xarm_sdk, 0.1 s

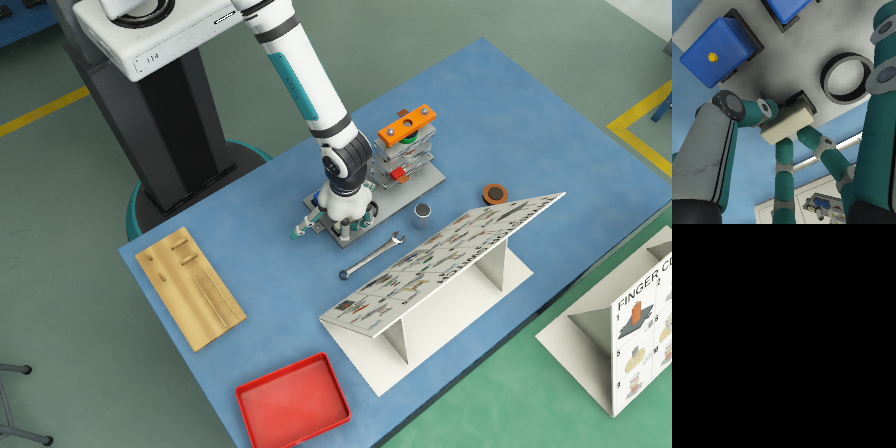R 634 59 39, -1 1 -100, 99 -10 -1, 28, tips 0 -22 146, 101 -33 139, 12 18 146, -12 18 146, -105 -34 136. Base. Camera 1035 -326 1025, -36 33 -87, 67 74 0
arm.set_servo_cartesian([633.7, 58.8, 39.5, -179.2, -0.4, 84.0])
arm.set_gripper_position(150)
arm.move_thumb(0.0, -22.4, 146.3)
arm.move_index(100.9, -33.0, 138.7)
arm.move_middle(12.0, 18.0, 146.1)
arm.move_ring(-12.4, 17.9, 145.7)
arm.move_little(-104.6, -34.3, 136.4)
base.move(0.0, 0.0, 0.0)

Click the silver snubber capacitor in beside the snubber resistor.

arm.set_servo_cartesian([633.3, 56.4, 40.9, -179.2, -0.4, 84.0])
arm.set_gripper_position(159)
arm.move_thumb(0.0, -22.5, 146.4)
arm.move_index(111.3, -36.4, 130.8)
arm.move_middle(13.6, 18.8, 146.6)
arm.move_ring(-13.0, 18.6, 146.3)
arm.move_little(-111.0, -36.2, 130.5)
